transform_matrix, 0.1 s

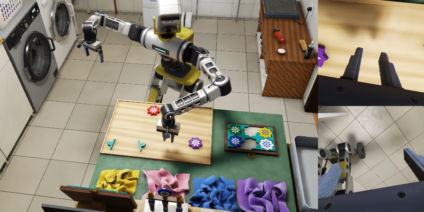R 280 -380 194, 0 0 -100, 0 -100 0, 110. L 476 302 78, 0 0 -100, 32 -95 0, 30. Base. Camera 1325 901 1413, -55 -42 -72, -58 81 -3
right matrix: 1.000 -0.001 0.000 0.280 -0.001 -1.000 -0.001 -0.380 0.000 0.001 -1.000 0.194; gripper: 0.110
left matrix: 0.948 0.319 -0.005 0.476 0.319 -0.948 0.000 0.302 -0.005 -0.002 -1.000 0.078; gripper: 0.030
base: 0.000 0.000 0.000

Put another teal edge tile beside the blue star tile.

right matrix: 1.000 -0.001 -0.001 0.280 -0.001 -1.000 0.000 -0.380 -0.001 0.000 -1.000 0.194
left matrix: 0.886 0.463 -0.002 0.509 0.463 -0.886 -0.002 0.265 -0.003 0.001 -1.000 0.078
